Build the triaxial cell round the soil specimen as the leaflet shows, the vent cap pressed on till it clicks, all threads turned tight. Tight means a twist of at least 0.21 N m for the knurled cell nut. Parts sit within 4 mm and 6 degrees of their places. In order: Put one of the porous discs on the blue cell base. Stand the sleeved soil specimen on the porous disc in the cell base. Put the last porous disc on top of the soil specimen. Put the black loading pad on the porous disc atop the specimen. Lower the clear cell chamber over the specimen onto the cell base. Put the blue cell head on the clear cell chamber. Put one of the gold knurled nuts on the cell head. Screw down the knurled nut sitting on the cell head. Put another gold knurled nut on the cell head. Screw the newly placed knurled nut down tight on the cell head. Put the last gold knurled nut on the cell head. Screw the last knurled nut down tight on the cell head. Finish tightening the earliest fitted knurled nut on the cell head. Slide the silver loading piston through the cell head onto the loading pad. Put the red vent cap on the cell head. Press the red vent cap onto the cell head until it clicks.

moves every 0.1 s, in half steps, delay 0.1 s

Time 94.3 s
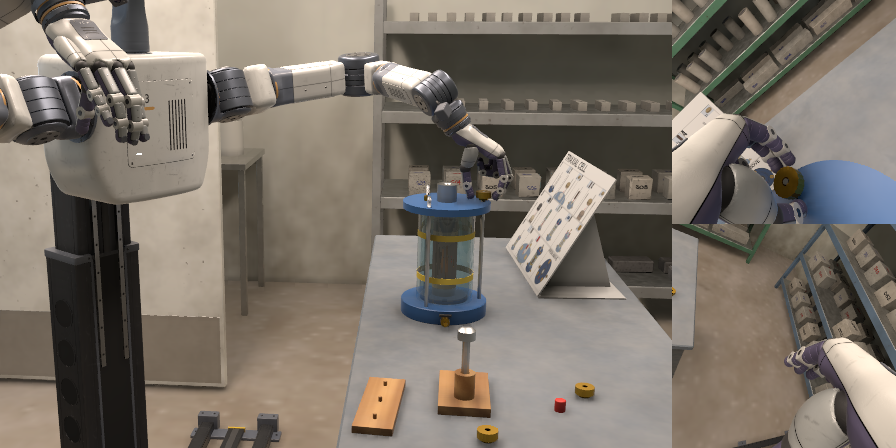C514 R431538512500600500578500438096t515488623i521606624m504606625r487607622l472604602e338529531 L574587665500600500400500502034t515478625i524429625m507429625r490460566l479461559e512533743

L500500500502378501500
L500500500503376500500e540476393
L500502500502378501500
L500500500502378501500e529492390
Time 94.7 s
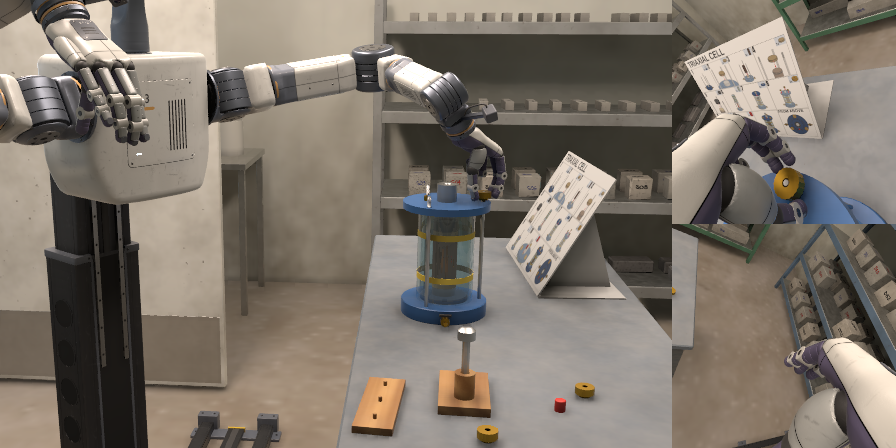C514 R431538512500600500578500438096t515488623i521606624m504606625r487607622l472604602e338529531 L574587665500600499428500431034t515478625i524429625m507429625r490460566l479461560e520529726

L500502500500378503500e520488395
L498500499502378501500e514486396
L498498499502384501500t500493499i500505500m500504500e509494409
L500498500502398501500e503500426
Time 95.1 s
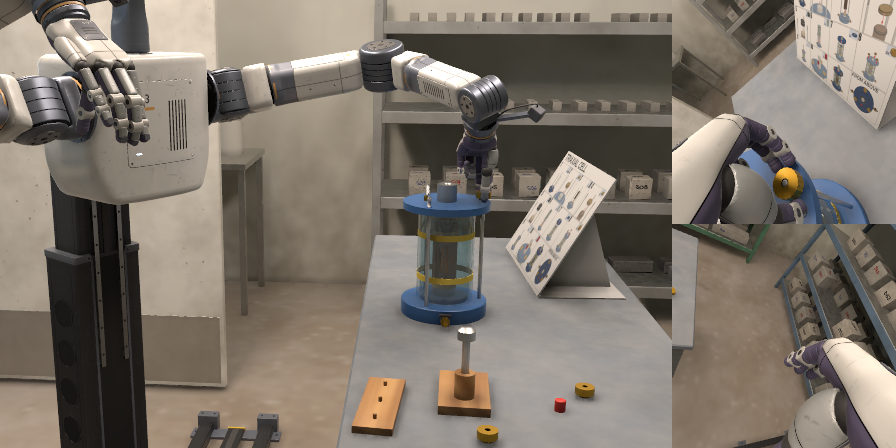C514 R431538512500600500578500438096t515488623i521606624m504606625r487607622l472604602e338529531 L574587665500600500498500400034t515477625i524429625m507429625r490460566l479461560e524527707

L502500501500418500500i500505500m500504501e501500444
L502500501500444500500t500501500i500505500m500504500e499496460
L499500502500466500500i499500500m500505500
L499500502500482500500t501498500i499501500m500501500
